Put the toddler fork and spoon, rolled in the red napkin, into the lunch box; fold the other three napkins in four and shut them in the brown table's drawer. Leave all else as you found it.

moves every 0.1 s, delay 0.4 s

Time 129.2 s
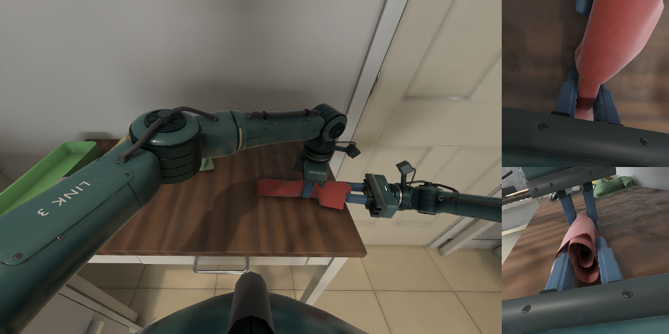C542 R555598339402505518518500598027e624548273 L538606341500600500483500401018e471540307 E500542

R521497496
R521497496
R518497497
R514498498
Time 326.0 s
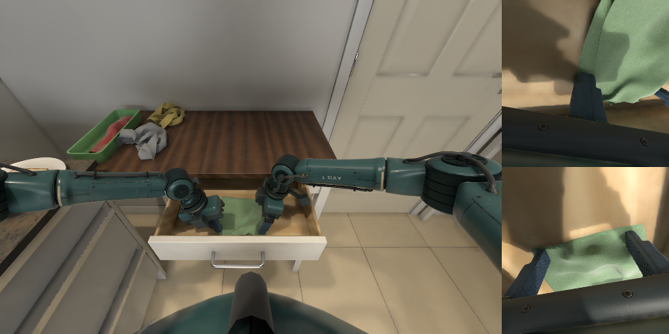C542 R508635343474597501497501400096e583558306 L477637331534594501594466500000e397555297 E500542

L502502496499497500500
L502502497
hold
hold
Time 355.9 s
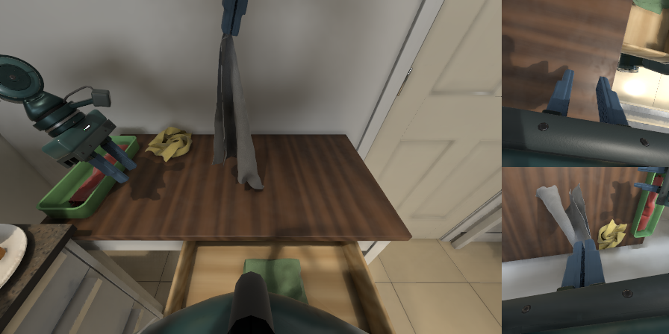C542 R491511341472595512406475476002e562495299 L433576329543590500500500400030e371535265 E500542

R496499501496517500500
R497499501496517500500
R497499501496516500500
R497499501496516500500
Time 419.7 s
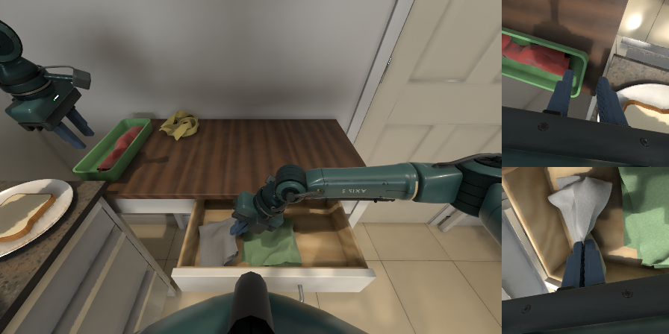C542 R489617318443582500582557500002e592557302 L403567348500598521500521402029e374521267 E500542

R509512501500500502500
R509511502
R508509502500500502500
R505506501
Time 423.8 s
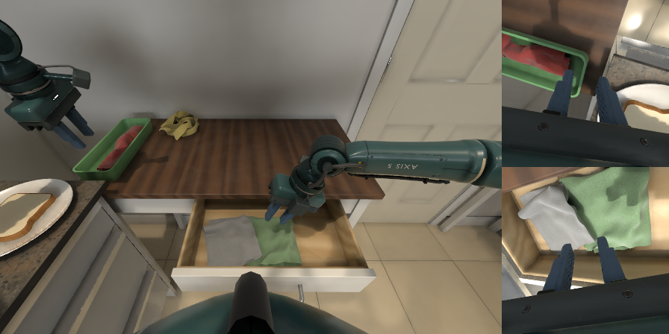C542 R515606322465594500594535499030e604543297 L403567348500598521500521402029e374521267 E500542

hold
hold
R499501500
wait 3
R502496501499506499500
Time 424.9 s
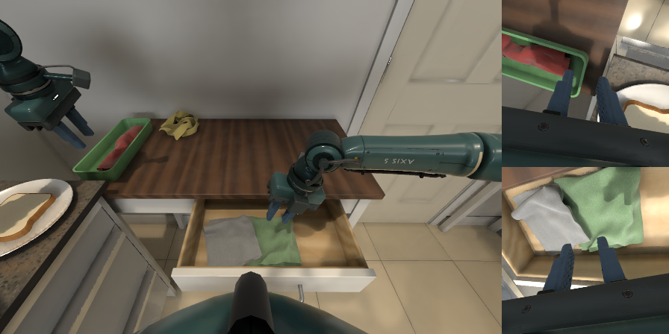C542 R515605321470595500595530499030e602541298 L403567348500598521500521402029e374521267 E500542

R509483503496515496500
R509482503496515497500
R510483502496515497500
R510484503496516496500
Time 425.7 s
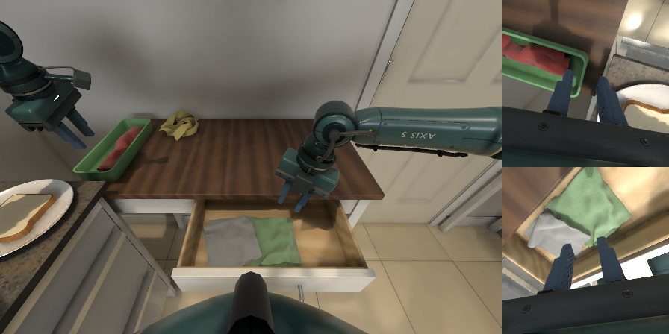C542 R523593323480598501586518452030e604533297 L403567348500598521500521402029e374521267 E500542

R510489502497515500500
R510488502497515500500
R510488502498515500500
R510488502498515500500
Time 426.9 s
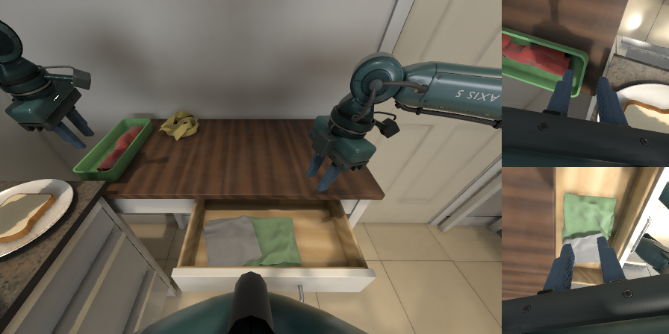C542 R535576326482598500534506406030e611525289 L403567348500598521500521402029e374521267 E500542

R504495501498515499500
R502498501499508500500
R501500500
hold
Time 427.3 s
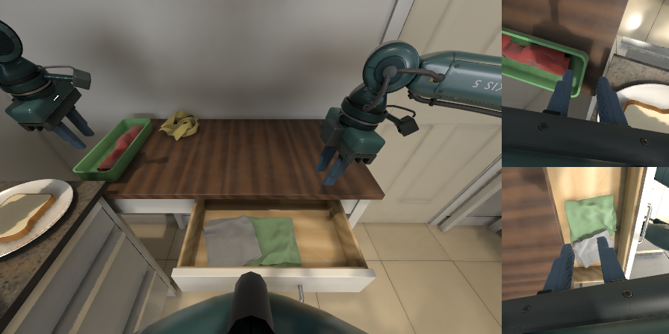C542 R539573326482598500511502401030e612523287 L403567348500598521500521402029e374521267 E500542

R500500500500500500500
B502500500
B510500500
B524500500
B539500500
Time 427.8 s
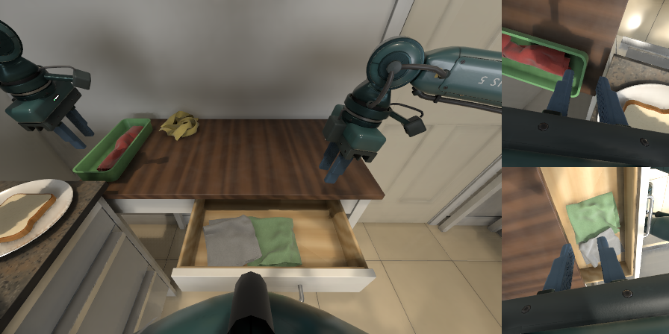C542 R539572326482598500500500400030e613523287 L403567348500598521500521402029e374521267 E500542

B548500500
B549500500
B542500500
B527500500
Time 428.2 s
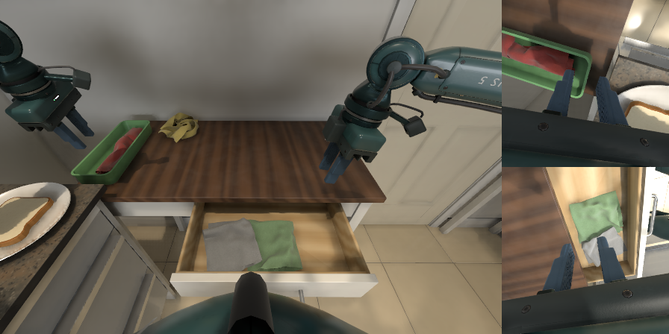C541 R539572327482598501500501400030e613523287 L403566348500598521500521402029e374521268 E500542

B510500500
hold
hold
hold
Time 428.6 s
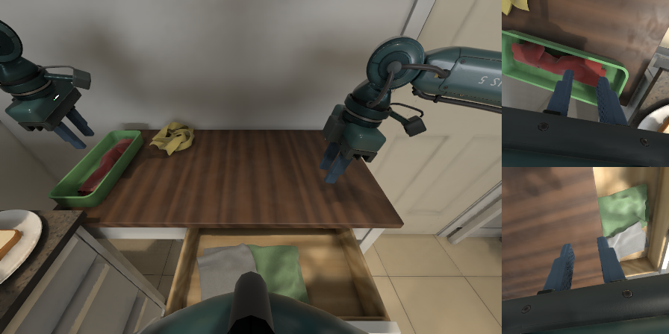C542 R539572326482598500500500400030e613523286 L403567348500598521500521402029e374521267 E500542

hold
hold
L501501501501500500500
L504506508506500500500
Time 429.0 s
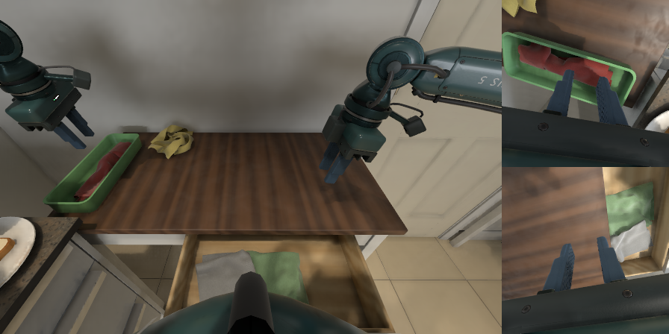C542 R539572326482598500500500400030e613523287 L403567348500598521500521402029e374521268 E500542

L508511515512500500500
L512516520515500500500
L515520525515500500497
L516523528515500500500
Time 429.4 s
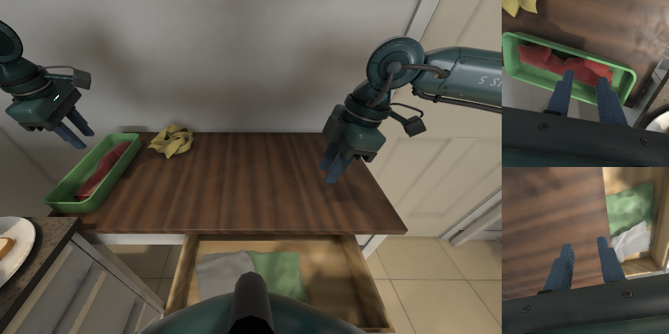C542 R539572326482598500500500400030e613523287 L403567348500598521500521402029e374521267 E500542

L516524530515500500500
L514523529515500500500
L511522527515501500500e504507510
L506520524513501500500e504506509
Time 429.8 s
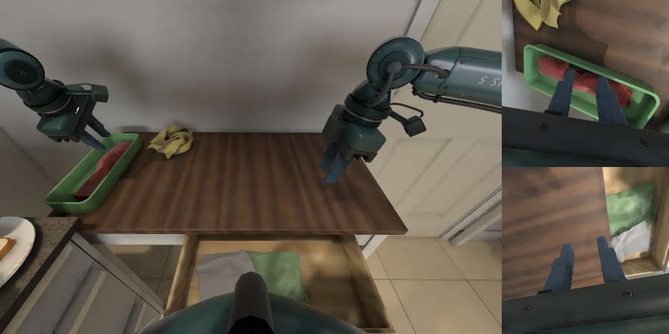C542 R539572326482598500500500400030e613523287 L408574357500592540500540408026e373524268 E500542

L502519522511500500500
L500519522510500500500
L499518521510500500500
L499514517510500500500
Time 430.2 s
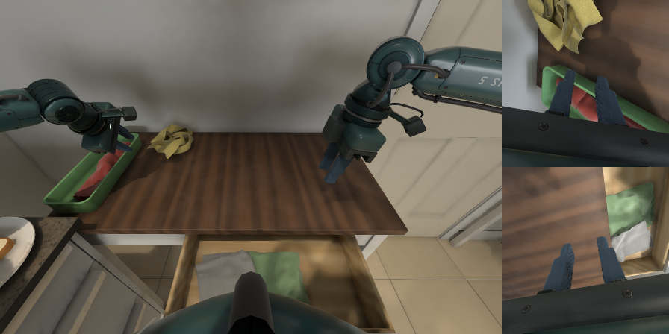C542 R539572326482598500500500400030e613523287 L414584369500581559500559419026e375528273 E500542

L500510513509500500500
L500506507
hold
hold
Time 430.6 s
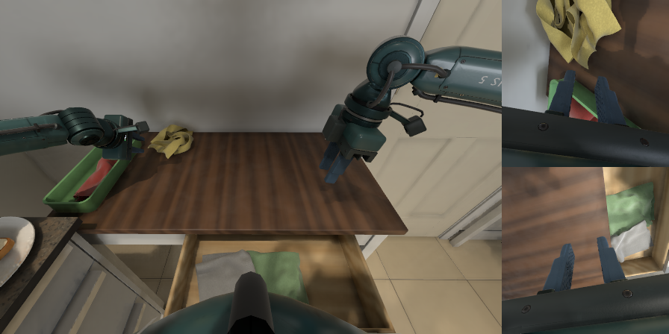C542 R539572326482598500500500400030e613523286 L415592378500570571499571430026e378532277 E500542

L500499500
hold
hold
L500502503
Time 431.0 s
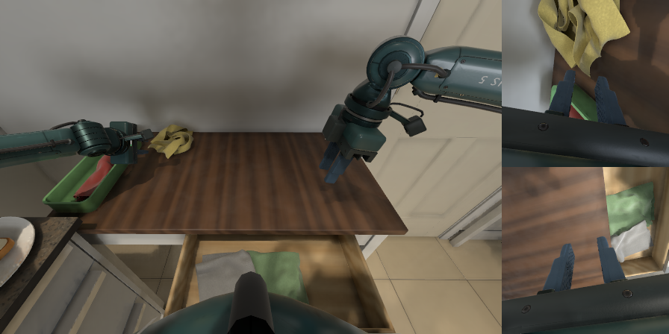C542 R539572326482598500500500400030e613523287 L415595382500565576499576435026e378535279 E500542

L501505506
L501508507
L501509508
L501508507
L501506506
L500504503
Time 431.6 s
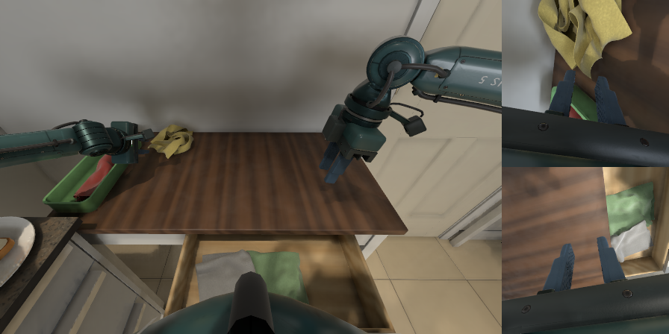C542 R539572326482598500500500400030e613523287 L415596383500565576500576435026e379535280 E500542

hold
hold
L500499500501500500493
hold
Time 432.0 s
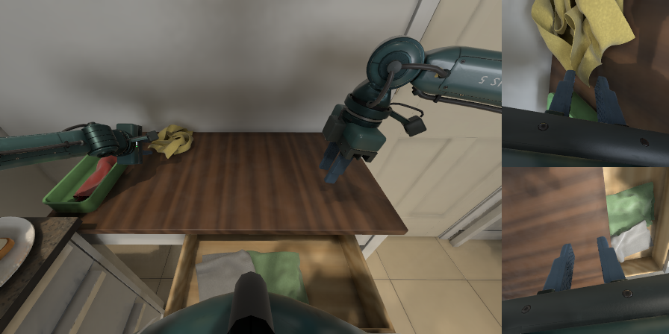C542 R539572326482598500500500400030e613523287 L415600386500565576500576435026e381537283 E500542

hold
L500500500500500500497
L499501500500500500493
L499500500500500500494
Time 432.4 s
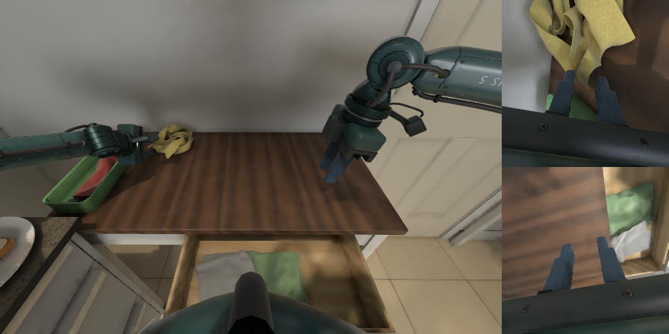C542 R539572326482598500500500400030e613523287 L415600387500564577500577436026e381537283 E500542

L500500500499500500497
L501500500500500500497
L500500500
L500500500500500500504
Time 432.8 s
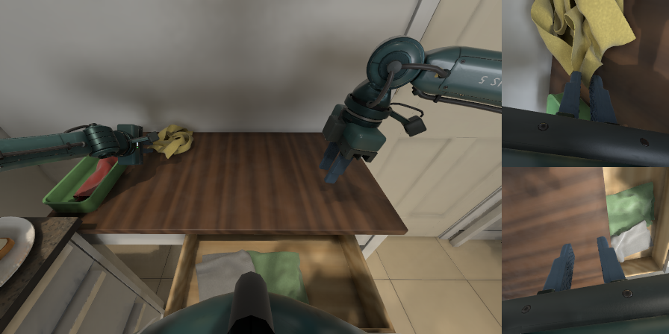C542 R539572326482598500500500400030e613523287 L415600387500564577500577436012e381537283 E500542

L500500500
L500500500
L500500500500500500497
hold
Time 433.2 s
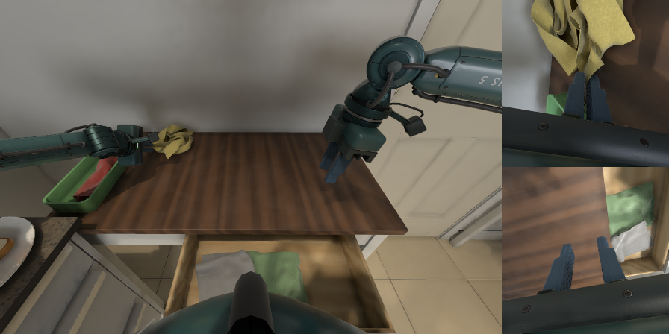C542 R539572326482598500500500400030e613523287 L415600386500564577499577436005e381537283 E500542

hold
L500500500
hold
hold
hold
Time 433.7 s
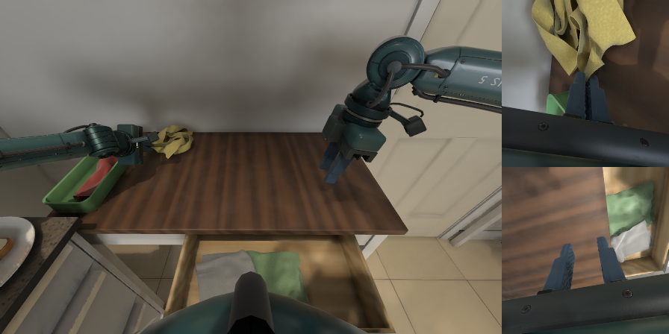C542 R539572326482598500500500400030e613523287 L415600387500564577500577436002e381537283 E500542

L500500500500500500504
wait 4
L500493497497500500500
L501485494495499500500
L502479492494499500500e500482498
L504476491494500500500
L507473489493500499500
L510473487492500499500
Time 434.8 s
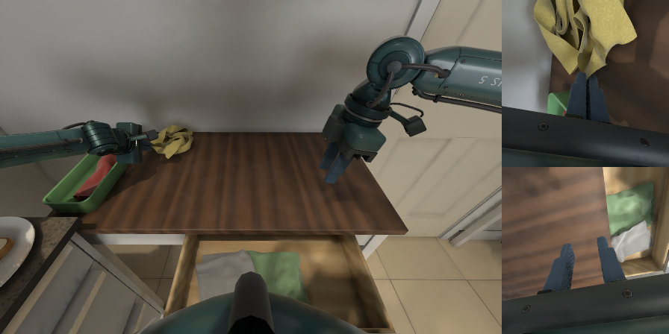C542 R539572326482598500500500400030e613523286 L415598386500566575500575434001e381536282 E500542

L513471487492500499500
L516469486492500498500
L518469485492500498500
L520469485492501499500e506481501
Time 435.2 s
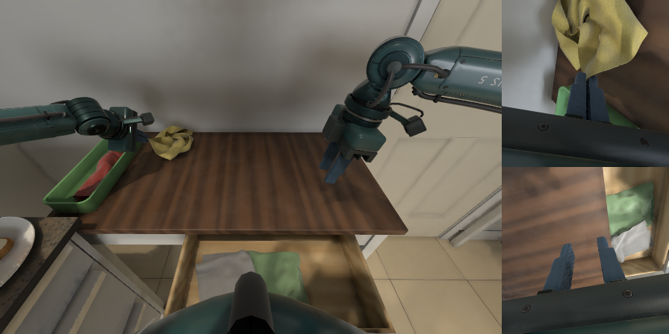C542 R539572326482598500500500400030e613523287 L417587381500573568501568427001e380529281 E500542

L521469485492501499500
L521469484492500499500
L521470484492500499500
L521470484492500498500
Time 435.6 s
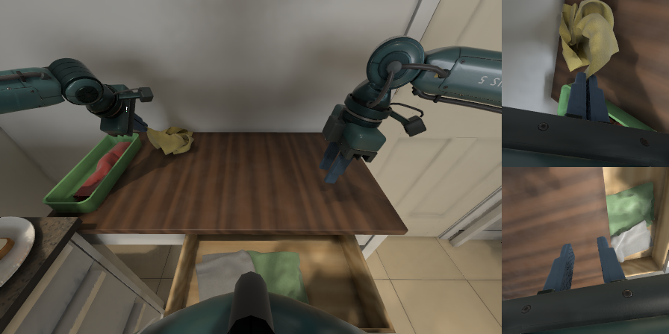C542 R539572326482598500500500400030e613523287 L425574375502581559502559419001e381523280 E500542

L521472484492500498500
L522473484492500499500
L523473483493501499500e514481504
L524473482493501499500
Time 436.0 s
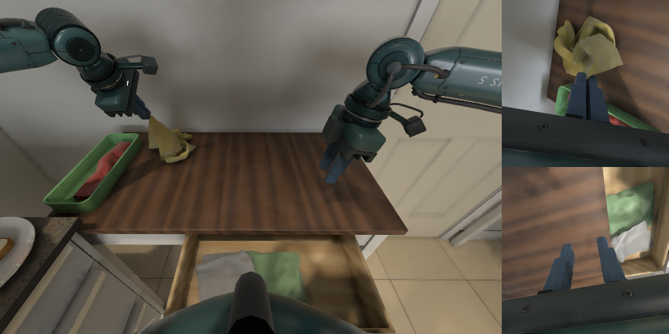C542 R539572326482598500500500400030e613523287 L434560368504587549502549413001e385515281 E500542

L524473481492500499500
L524474482492500499500
L523477484493501499500
L520479485493501499500
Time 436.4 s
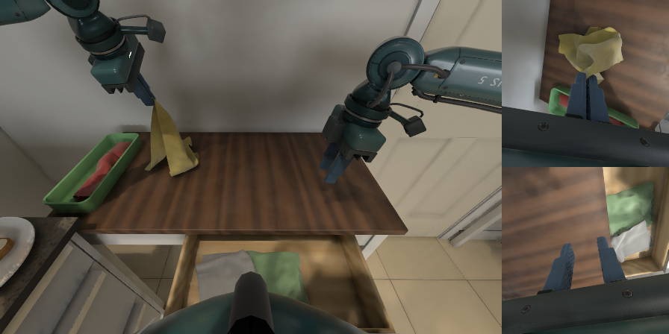C542 R539572326482598500500500400030e613523287 L444548360506592539502539408001e390508283 E500542

L516483487492500499500
L512487490493500499500
L507493494496501499500
hold
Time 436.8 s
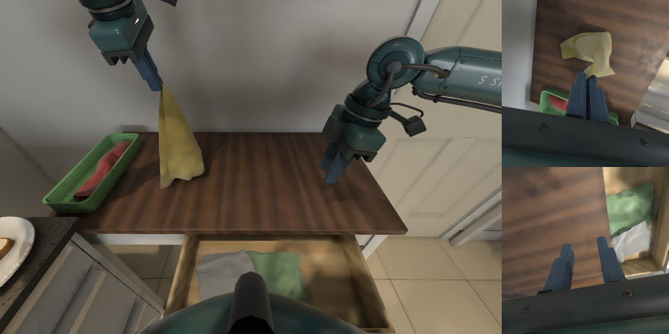C542 R539572326482598500500500400030e613523287 L454537353508596529502529404001e396502285 E500542

hold
hold
hold
hold
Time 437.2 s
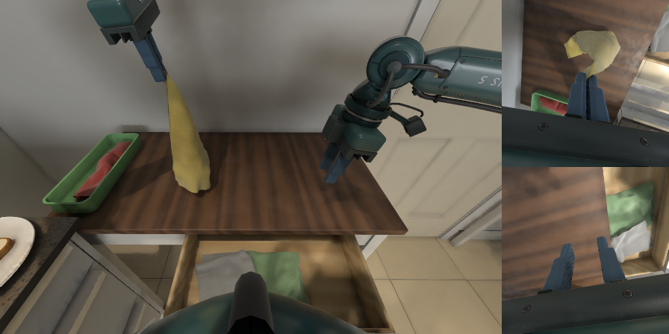C542 R539572326482598500500500400030e613523287 L458532349509597521502521402001e401499287 E500542

hold
hold
hold
hold
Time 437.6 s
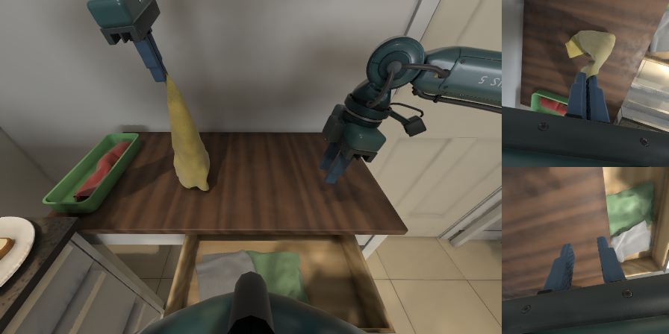C542 R539572326482598500500500400030e613523287 L458532349509597521502521402001e401499287 E500542

hold
hold
hold
hold
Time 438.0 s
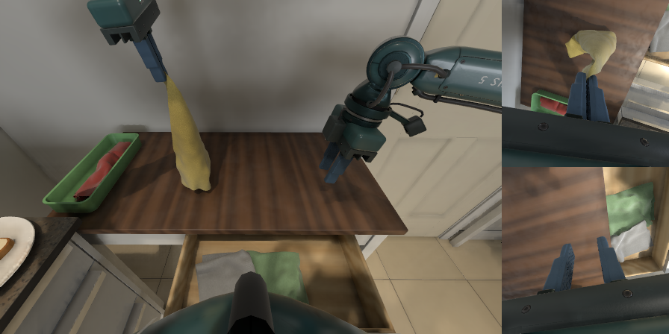C542 R539572326482598500500500400030e613523287 L458532349509597521502521402001e401499287 E500542

hold
hold
hold
hold
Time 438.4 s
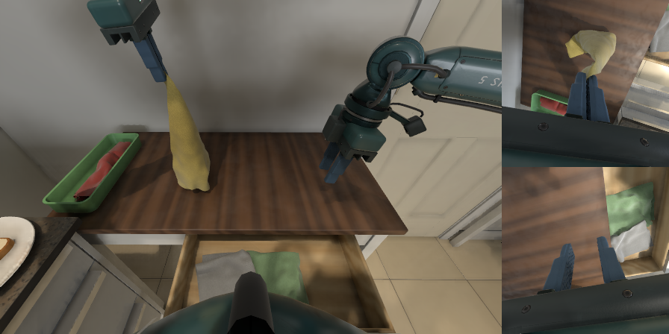C542 R539572326482598500500500400030e613523287 L458532349509597521502521402001e401499287 E500542

hold
hold
hold
R499500500500501503500 L501498500498493499500
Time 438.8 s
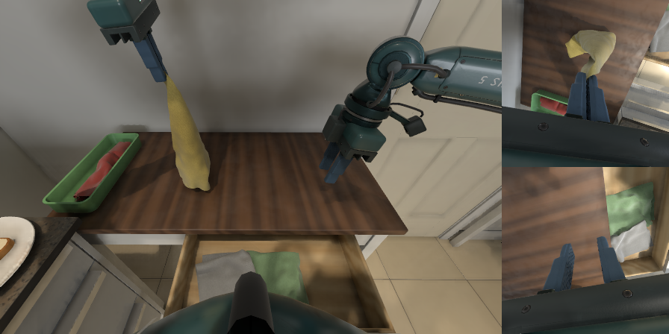C542 R539572326482598500500500400030e613523287 L458532349509597521502521402001e401499287 E500542

R497500500501503506500 L502496500497486497500e505493499
R497501500501504508500 L504495499497484497500
R496501499501503508500 L504494498498484497500
R496501499501503508500 L504492499498484496500
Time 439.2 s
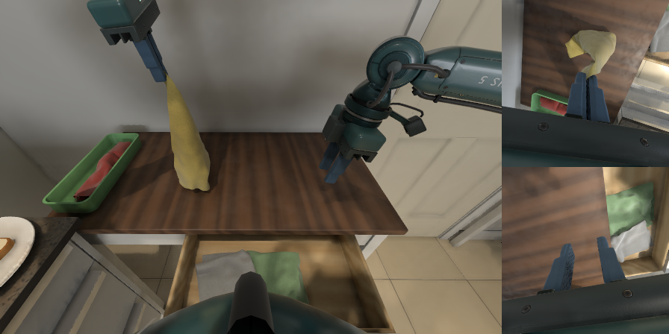C542 R539572326482598500500500400030e613523287 L458532349509597521503520402001e401499287 E500542

R495501499501503507500 L505491499497484496500
R495501499500503507500 L506490499497484496500
R495501500501504508500 L506490499497484496500
R495501499501504508500 L506489499497484496500
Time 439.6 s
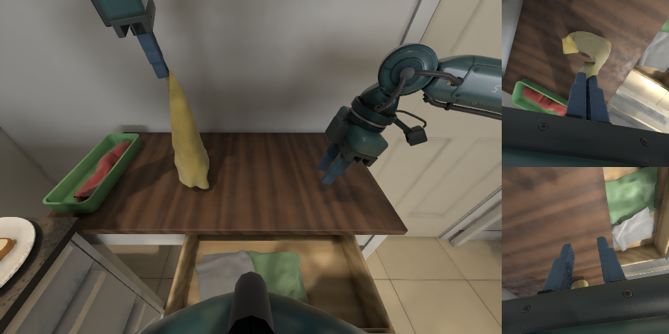C542 R538572326471596503495501400030e616525284 L460530349509598519527516405001e403496287 E500542

R495502499501503508500 L506489499497484497500e510491498
R495502499501503508500 L507489499498484497500
R495502499501503507500 L507489499498484496500
R494501499500503507500 L507489499497484496500
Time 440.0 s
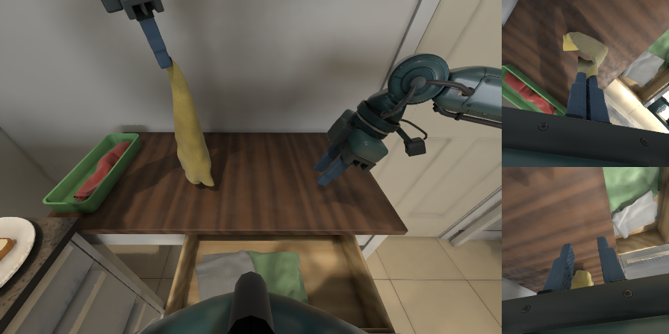C542 R536573326460592506489502401030e619528281 L462525348510598517550509414001e406494287 E500542

R494501500500504508500 L507490499497484496500
R495501500501504508500 L507491499498484496500
R495501499501503507497 L507491498498484496500
R494501499501503507500 L506492499497484496500e508493497
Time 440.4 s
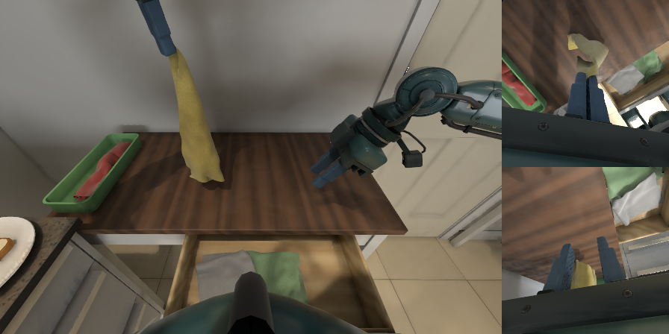C542 R533573326451586509485502401030e622531278 L465520348511598515570503429001e410491287 E500542

R494501500501503508500 L506494499497484497500
R494500501502503507500 L506495499497483497500
R494500501502503507500 L506496499497483498500
R492501500502504507500 L506497500497483498500
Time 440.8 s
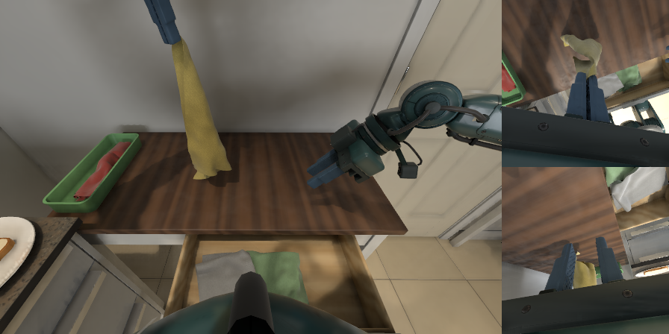C542 R531574325441580513479500402027e624533275 L468516347513598514585496448001e413489287 E500542

R492501500502504507500 L507497499497483498500
R491500501503503507500 L507497499497483497500
R491500501503503506500 L507497499497483497500e508494497
R491501501502503506500 L506497499497483498500
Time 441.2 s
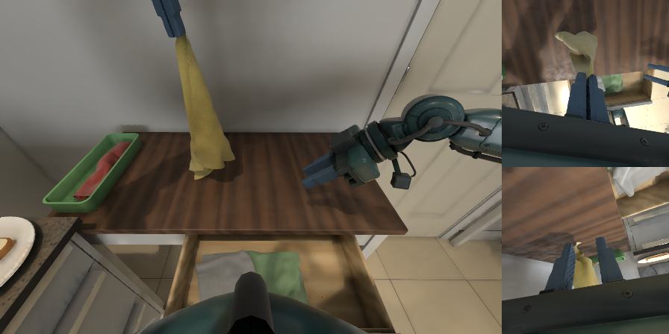C542 R528574326434573518475500403027e625536272 L471514347513598513596491472001e417486286 E500542

R491500501502503507500 L507497499497483498500
R490500500503503507500 L507497499497482498500
R490500500503504507500 L506497499497482498500
R491500501502504507500 L506497499497483498500
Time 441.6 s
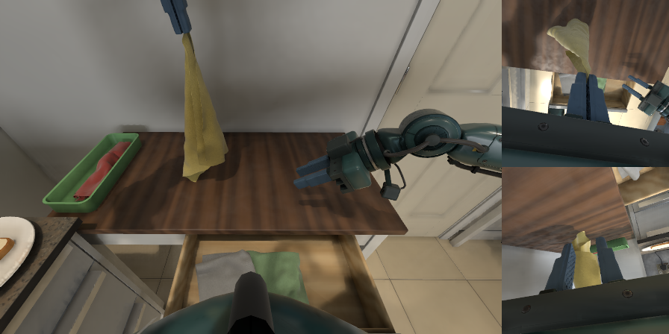C542 R524574326428565524470501405027e626538271 L474513347513598512599487498001e421484286 E500542

R492500501502503507500 L506498499497483498500
R492500501503503506500 L506499499497483498500
R493499501503503506500e500500500 L505498499497483498500e507495497
R493499500502503507500 L505498499497483498500e507495496
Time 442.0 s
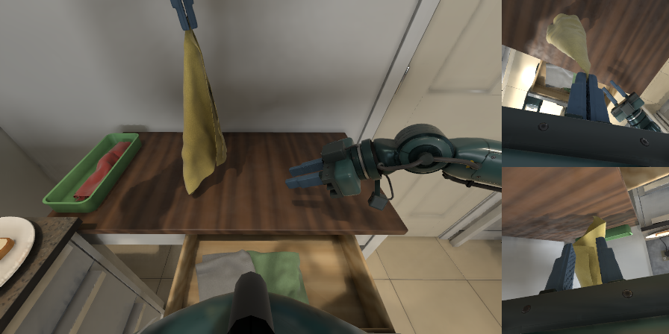C542 R520574326423556530465501406027e626539270 L477512346513599511596485526001e424483285 E500542

R494499501502503507500 L505499500498483498500
R495500501502504507500 L504499500497482497500
R496499500502503506500 L502499500497483497500
R498499500502502504500 L501499499498490499500
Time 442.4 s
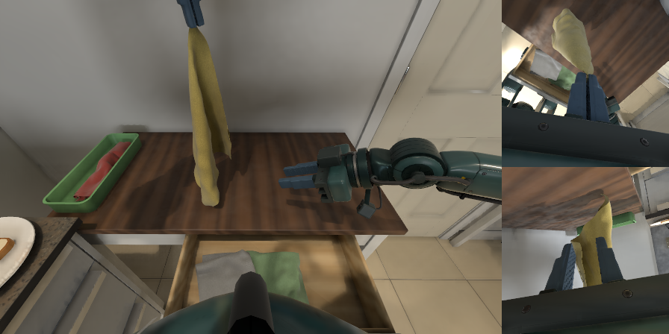C542 R516574327419547536460501408027e626541270 L479511346513599509585484550001e427482285 E500542

L501499500500497500500
R500500500500500500500 L500500500
hold
hold
